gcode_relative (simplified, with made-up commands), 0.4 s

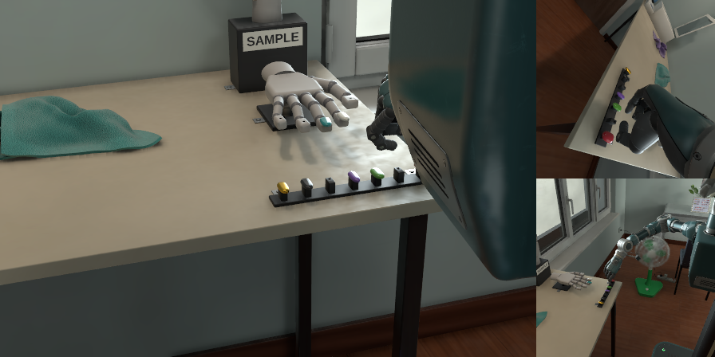R 518 -46 56, 28 1 -96, 1 100 2, 7, tips 18 31 107, 18 63 108, 7 44 74, -10 40 66, -21 39 59. Base. Camera -444 300 534, 88 -15 -46, -17 -98 -2

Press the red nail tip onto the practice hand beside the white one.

G91 G1 X2.1 Y-25.7 Z-3.2 A2.5 B-10.5 C-2.7 S7.3
